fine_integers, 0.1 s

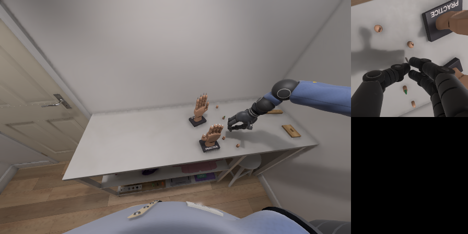R 626 -371 968, 17 22 -96, 17 95 25, 0, tips 0 -9 176, 15 8 178, -15 8 178. Base. Camera 134 -6 1609, 67 3 -75, 4 -100 -1
62588,-37066,96767,2827,29522,3585,0,0,-945,17627,1517,808,17782,-1517,810,17781,0,0,0

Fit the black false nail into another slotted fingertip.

61301,-34715,95288,1196,29500,4005,40,0,-799,17550,1517,686,17718,-1517,785,17734,2,3,6
